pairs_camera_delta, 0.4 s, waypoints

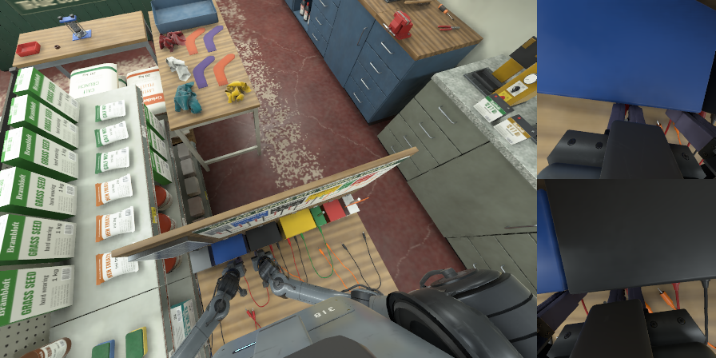R -54 384 919, -28 7 96, 93 -24 28, 11. L -151 417 906, 3 -3 100, 93 -37 -4, 11. Base. Camera 1061, 0 -36 -93

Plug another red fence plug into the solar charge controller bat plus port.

R: position x=+0 y=+0 z=+0 rotation rx=-0.3 ry=+0.2 rz=-0.4 grip=+15 | L: position x=+0 y=-1 z=-1 rotation rx=-0.8 ry=+0.4 rz=+0.1 grip=+15 | base forward=+0 left=+0 turn_left=+0.0
